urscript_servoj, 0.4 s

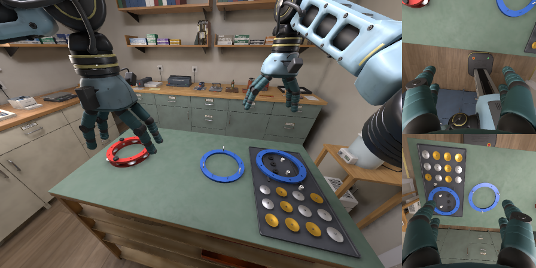R joints 129 3 -118 26 -51 115 112, 551 -145 375, 0 0 -100, 0 100 0, 112, tips 19 -66 131, 19 66 131, -19 66 131, -19 -66 131. L joints -17 136 55 103 -39 101 -41, 360 203 348, 0 0 -100, 0 -100 0, 112, tips 19 66 131, 19 -66 131, -19 -66 131, -19 66 131. Torso joints 679. Base. Head 7 33. Camera 144 13 520, 83 10 -54, 12 -99 0
servoj([2.2591, 0.0577, -2.0559, 0.4562, -0.8850, 2.0084, 1.9528]) # right
rq_move(0) # right
set_thumb([0.019, -0.066, 0.131]) # right
set_index([0.019, 0.066, 0.131]) # right
set_middle([-0.019, 0.066, 0.131]) # right
set_ring([-0.019, -0.066, 0.131]) # right
servoj([-0.2939, 2.3804, 0.9541, 1.8063, -0.6840, 1.7704, -0.7209]) # left
rq_move(0) # left
set_thumb([0.019, 0.066, 0.131]) # left
set_index([0.019, -0.066, 0.131]) # left
set_middle([-0.019, -0.066, 0.131]) # left
set_ring([-0.019, 0.066, 0.131]) # left
set_torso([0.679])
set_base([0.000, 0.000, 0.0000])
set_head([0.1157, 0.5722])

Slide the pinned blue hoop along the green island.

servoj([2.2660, 0.0726, -2.0542, 0.4801, -0.8828, 2.0024, 1.9598]) # right
servoj([-0.2921, 2.3851, 0.9568, 1.8073, -0.6806, 1.7698, -0.7166]) # left
set_base([0.025, 0.041, -0.0098])
